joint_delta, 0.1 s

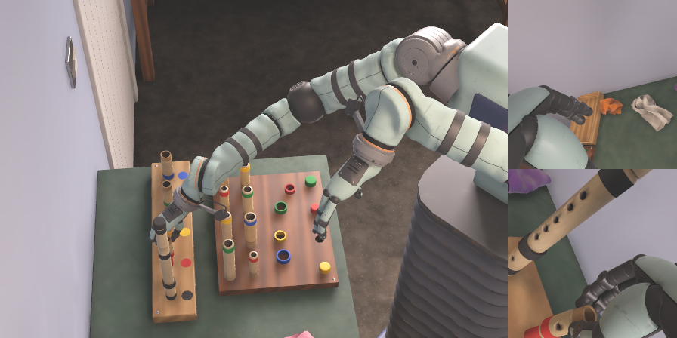R joints 22 46 -12 65 46 -54 31, 527 -522 106, 3 -12 -99, 96 -26 6, 11, tips 13 27 105, 21 50 105, 5 51 106. L joints 122 23 -75 63 119 -107 100, 504 -79 596, 0 0 -100, -100 0 0, 81, tips 13 10 103, 18 -89 104, 3 -90 105. Torso joints 410. Base. Camera 1174 381 1668, -46 -45 -77, -69 73 -1

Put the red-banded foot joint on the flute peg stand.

R503495497485496514492489t501515495i499494498m500491496 L500500500499500500500500 B500500500
